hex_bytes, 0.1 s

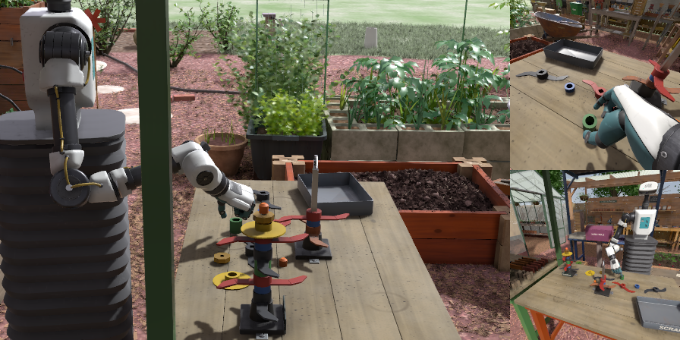R -40 733 1877, -8 87 49, 99 0 16, 31, tips 15 15 124, 15 78 126, 6 43 74, -10 41 63, -22 39 58. Base. Camera 788, 0 31 95, 100 -1 0

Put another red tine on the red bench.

7D780A7A77907FF8C0ACF800800800800800800800800800800800800800800800800800800
